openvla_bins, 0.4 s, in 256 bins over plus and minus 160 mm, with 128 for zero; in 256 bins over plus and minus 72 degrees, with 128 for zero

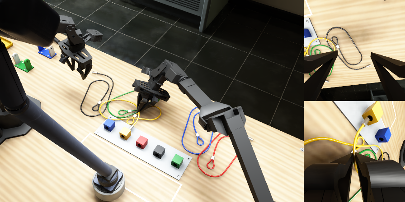R -48 31 1111, -53 74 41, -79 -26 -56, 3. L -269 -107 1086, -2 66 75, -70 -54 46, 66. Camera 893, 3 -66 -75

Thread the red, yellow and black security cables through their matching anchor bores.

123 133 123 128 128 128 0 128 128 128 128 128 128 255
